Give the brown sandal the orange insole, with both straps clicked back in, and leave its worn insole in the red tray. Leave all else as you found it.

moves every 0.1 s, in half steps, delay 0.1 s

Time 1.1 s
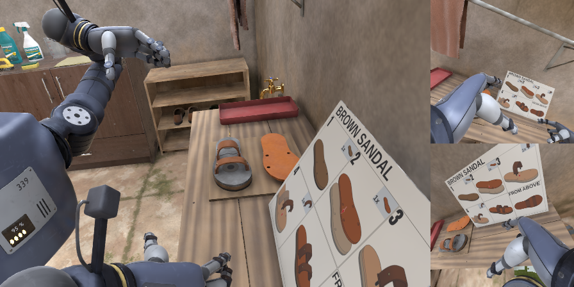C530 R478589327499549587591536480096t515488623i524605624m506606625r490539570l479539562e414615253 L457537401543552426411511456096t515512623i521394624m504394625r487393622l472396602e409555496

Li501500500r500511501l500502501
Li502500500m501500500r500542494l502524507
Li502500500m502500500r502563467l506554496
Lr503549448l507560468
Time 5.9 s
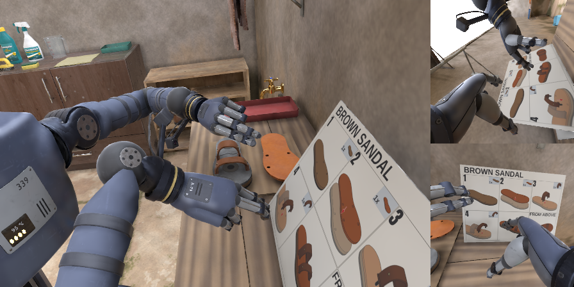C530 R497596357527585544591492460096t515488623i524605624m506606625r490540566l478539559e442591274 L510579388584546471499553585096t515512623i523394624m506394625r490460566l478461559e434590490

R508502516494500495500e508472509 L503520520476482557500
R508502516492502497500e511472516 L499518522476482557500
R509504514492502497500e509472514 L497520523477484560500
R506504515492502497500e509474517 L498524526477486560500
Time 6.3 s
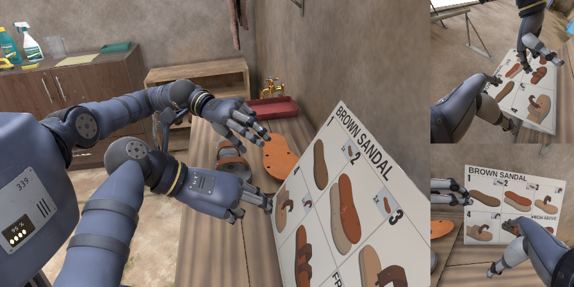C530 R499596360530587539591486460096t515488623i524605624m506606625r490540566l478539559e444585277 L510585392561573469465560572096t515512623i523394624m506394625r490460566l478461559e435590490

R506502512492502497500e507474513 L499522527475486559500
R506502512492502497500e507472513 L499524527474488561500
R507500513492500497500e506474509 L501524528472494559500
R506502512494500498500e506478515 L500528530471500558500
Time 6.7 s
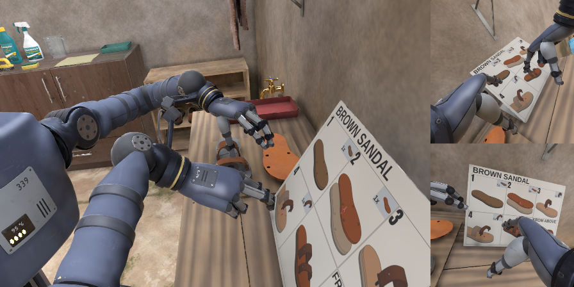C530 R501597363533588534590482460096t515488623i524605624m506606625r490540566l478539559e445579280 L508590397528587459433549556096t515512623i523394624m506394625r490460566l478461559e434588491

R504502508497500498500e502480507 L497522523477502543500
Re502490504 L497510510489502522500
hold
hold
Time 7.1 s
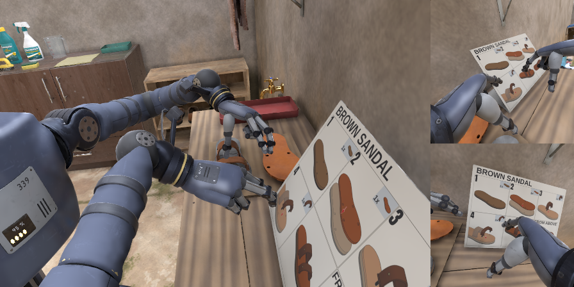C530 R502598364534589531589479460096t515488623i524605624m506606625r490540566l478539559e446576281 L507595401502583445420534550096t515512623i523394624m506394625r490460566l478461559e433594490

hold
hold
B500500501
B501500510
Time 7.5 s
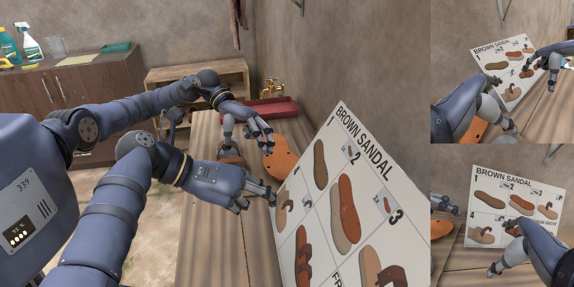C530 R502598364534589531589479460096t515488623i524605624m506606625r490540566l478539559e446576281 L507595401501584445420534550096t515512623i523394624m506394625r490460566l478461559e433593490

B502500525
R500500503 L500500503 B503500541
B504500554
R499500504 B505500564
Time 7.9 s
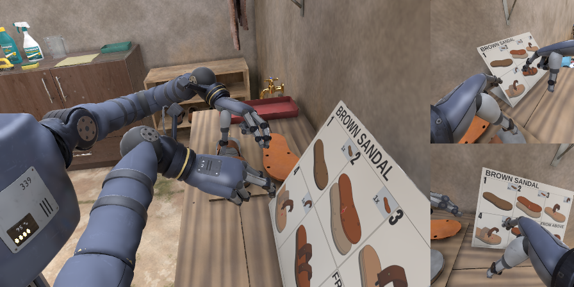C530 R502598372532589533592479466096t515488623i524605624m506606625r490540566l478539559e452576286 L505595409505584446417534545096t515512623i523394624m506394625r490460566l478461559e426593494

L499500502 B506500570
B506500572
B506500569
B505500561
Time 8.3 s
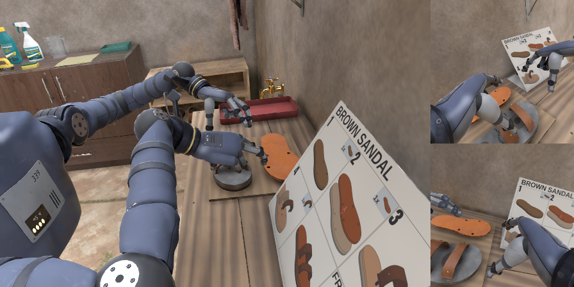C530 R501598399525589539597479485096t515488623i524605624m506606625r490540566l478539559e469576304 L496595436516584447410534528096t515512623i523394624m506394625r490460566l478461559e402594502

B504500550
B503500536
R500498497 L500500497 B502500520
R502498497 L502500497
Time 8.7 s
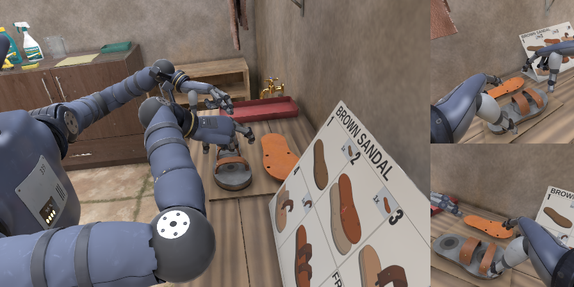C530 R496598419519589542598479500096t515488623i524605624m506606625r490540566l478539559e479576320 L486595454524584450407534513096t515512623i523394624m506394625r490460566l478461559e382594505

R504500495
hold
R498500499
hold
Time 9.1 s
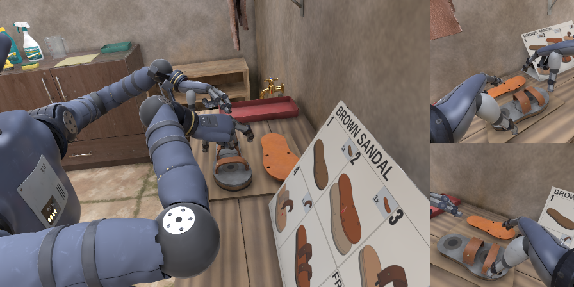C530 R496598419518589543598479501096t515488623i524605624m506606625r490540566l478539559e480576321 L485595455524584451407534512096t515512623i523394624m506394625r490460566l478461559e381594506

hold
hold
R502512504496500505500 L523510493
R506524509491502508500 L547522488e539494502
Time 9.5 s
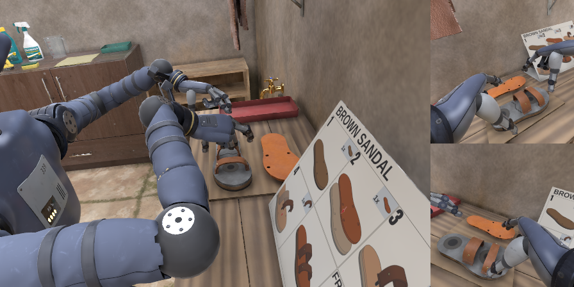C530 R496598419518589542598480501096t515488623i524605624m506606625r490540566l478539559e480576321 L486595455524584451407534513096t515512623i523394624m506394625r490460566l478461559e381594506

R509534512489502512500 L565528487e570544488
R507538513489502512500 L575534481e587568475
R506538512490500513500 L574536479
R505534506489500512500 L566536480
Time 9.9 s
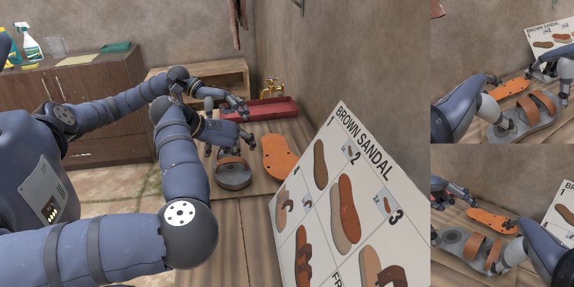C530 R497605422511593535599488501096t515488623i524605624m506606625r490540566l478539559e479577325 L500601451523584451407534513096t515512623i523394624m506394625r490460566l478461559e394599504

R502532504490502510500 L549540485
R502530504491502508500 L534544491
R502526501493500510500 L518544496
R500522500494500508500 L506538499
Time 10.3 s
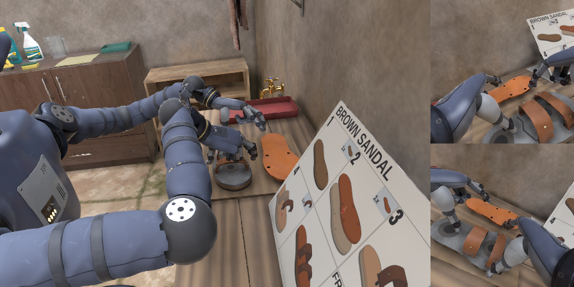C530 R498612422504596528600496501096t515488623i524605624m506606625r490540566l478539559e479579328 L510610449524584451407534513096t515512623i523394624m506394625r490460566l478461559e405607498

R500520500 L500528500
R500518500 L499520502
R500516500 L499518502
R500512500499500502500 L500524500
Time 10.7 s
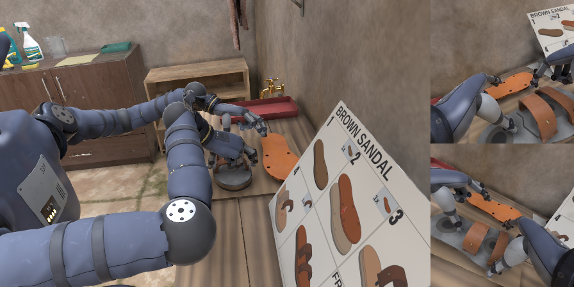C530 R498616422501596526600498501096t515488623i524605624m506606625r490540566l478539559e479580329 L510614449524584451407534512096t517512623i523394624m506394625r490460566l478461559e404610498

R502508501 L500528500t497501500
L500532497
Lt494502499
Lt493503499
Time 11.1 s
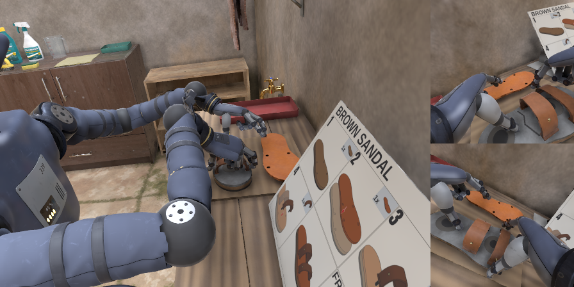C530 R497618422501597526600499501096t515488623i524605624m506606625r490540566l478539559e479581329 L510615450523584451406533513096t520510624i523394624m506394625r490460566l478461559e404609498

L502530494t491503499
Lt491504498
Lt489504498
hold
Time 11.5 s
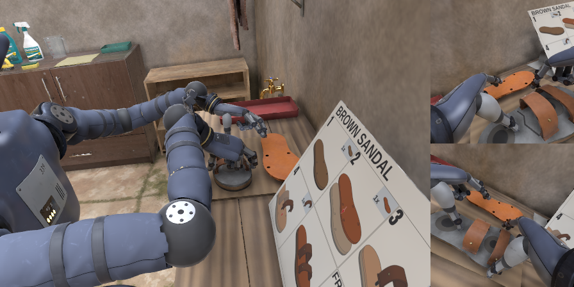C530 R497618422501597526600499501096t515488623i524605624m506606625r490540566l478539559e479581329 L510615450522584451406532513096t520510624i523394624m506394625r490460566l478461559e404609498

Lt488504497
R506502502 Lt488504497
Lt487505497
R503502502
Lt486505497
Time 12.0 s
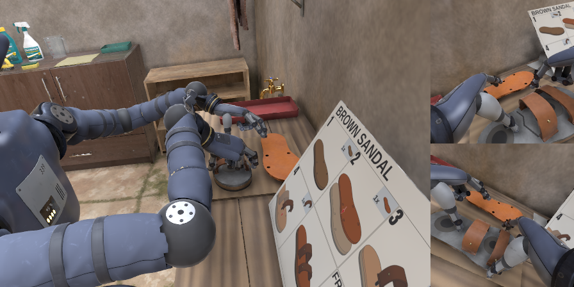C530 R498618422501597526600499501096t515488623i524605624m506606625r490540566l478539559e479581329 L510615449522584451406532512096t518511623i523394624m506394625r490460566l478461559e404610498

hold
Rt500508501i500489501m500492500 Lt486505496
R500504503t500512501i500485501m500488500 Lt485505496
R499504504500502500500t500513501i500487500m500488500 Lt485506496
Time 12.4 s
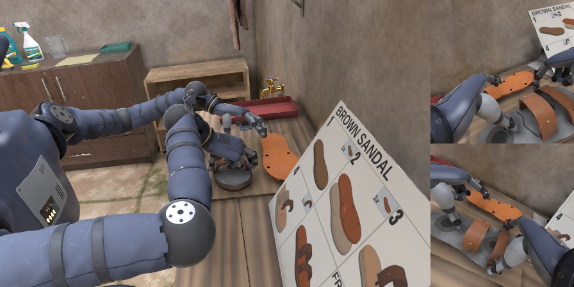C530 R498618422501597526600499501092t515493624i524598626m506601625r490540566l478539559e479581329 L510615449522584451406532512096t517511624i523394624m506394625r490460566l478461559e404609498

Rt500509500i500502500m500488500 Lt485506496
Rt501514502i499493501m500495500r500500499l501501499 Lt485506496
Rt502527501i499484502m500488500r500500497l501501498 Lt484506496
Rt502539499i499477501m500481499l501500497
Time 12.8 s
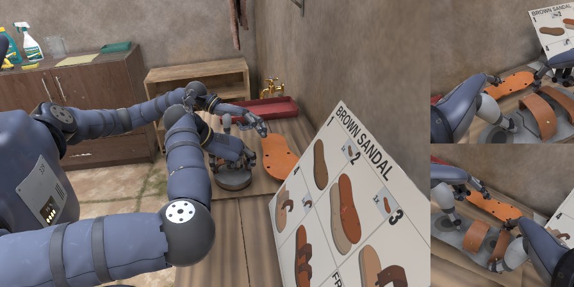C530 R497618422502597526600498500084t515498624i524596625m506597625r490540565l479539559e478581330 L510615449522584451406532512096t517512623i523394624m506394625r490460566l478461559e405609498

Rr500500497l500500497
R502504501t503538497m500480498r500500497
Rr500500497l501501498 Lt484506495
Rr500500497l501501498
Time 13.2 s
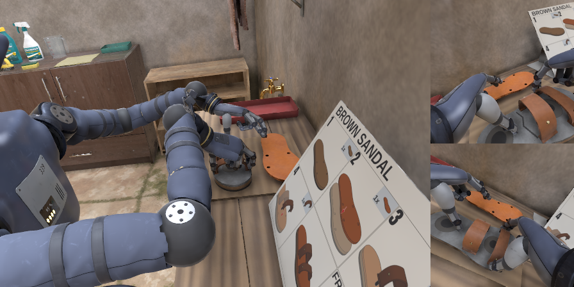C530 R497618422501596526600499500082t515499625i524596625m507597625r490540561l479540555e478581330 L510615449522584451406532512096t516512623i523394624m506394625r490460566l478461559e405609498

R502502504
R502496504i498477500r500501497l500500498
R502492504 Lt484507495
R502488504
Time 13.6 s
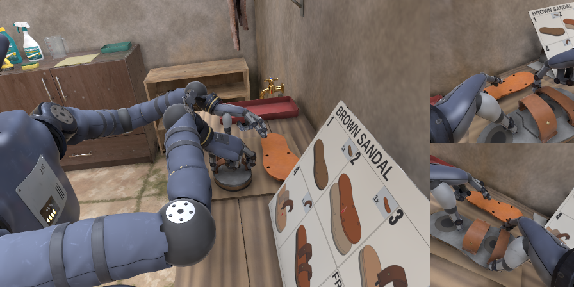C530 R497617422501597526600499500082t515499625i524595625m507597625r491540558l479540553e478581330 L510615449523584451406532512096t516512623i523394624m506394625r490460566l478461559e404610498

R500482503r499501499l500501499 Lt483506495
R502484501
R503488502 Lt483506495
R503486502t502539497i499479500m499482499r500501499l500501499
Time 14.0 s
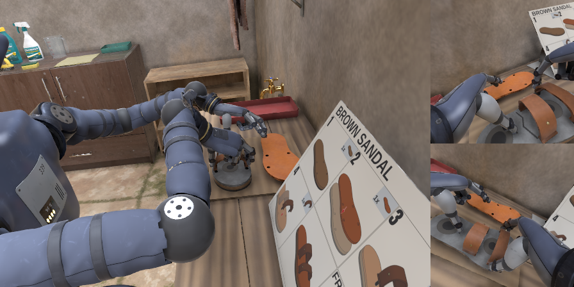C530 R497614422501596526600499500082t515498624i524595625m507596625r490541557l479541552e479579330 L510614449523584451406532512096t516512623i523394624m506394625r490460566l478461559e404609498

R506480502 Lt483506495
R513470503
R533472503e500490500
R560484503 Lt482507495
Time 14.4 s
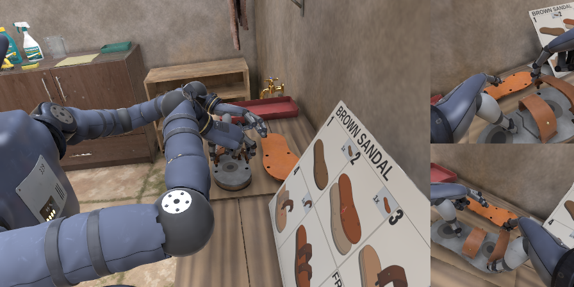C530 R499608422501596526600498500082t515498625i524595625m506596625r490542556l478542551e479576330 L510614449523584451406532512096t516512623i523394624m506394625r490460566l478461559e404609498

R583496503
R596500503e499482502
R598504504e498466503
R592504505e494462511
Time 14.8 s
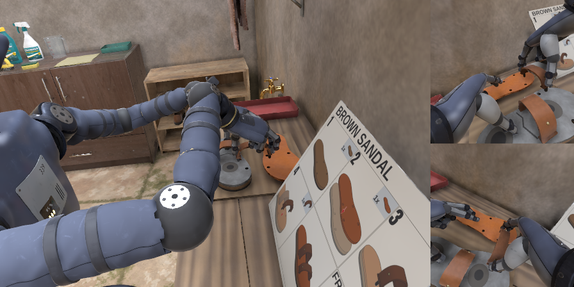C530 R516607422501597526600499500082t515498625i524595625m506596625r490542556l478542551e478574331 L510614449522584451406532512096t515512623i523394624m506394625r490460566l478461559e405609498

R580506503
R569512502
R550520503
R525532504
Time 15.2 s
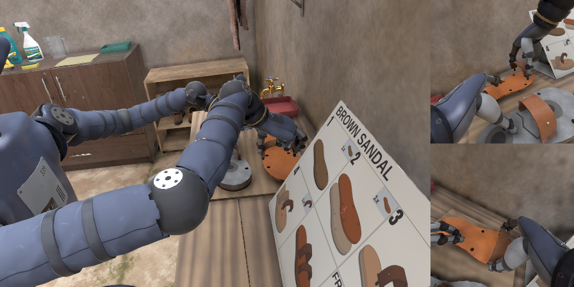C530 R532608422501597526600499500082t515498625i524595625m506596625r490542556l478542551e477570334 L510614449522584451406532511096t515512623i523394624m506394625r490460566l478461559e405610498

R509530504
hold
R503506502
hold
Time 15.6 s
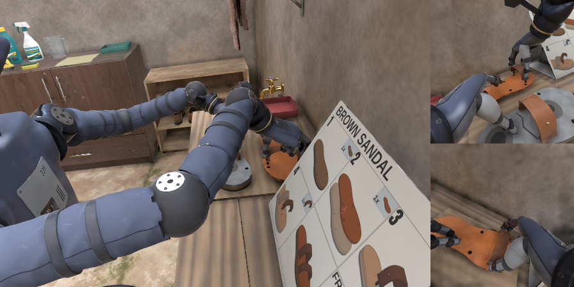C530 R533612423501597526600499500082t515498625i524595625m506596625r490542556l478542551e477573335 L510614449523584451406532511096t515512623i523394624m506394625r490460566l478461559e405610498

hold
hold
hold
R502506504
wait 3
